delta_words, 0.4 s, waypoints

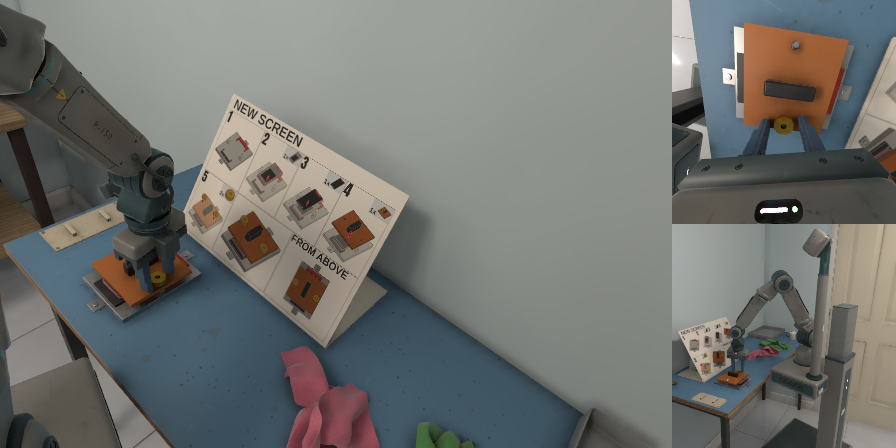R -223 622 544, -1 100 0, 46 0 89, 42. Camera 673, 10 64 76, 99 -15 0

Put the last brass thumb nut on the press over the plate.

R left 17 up 41 away 46 cw 1
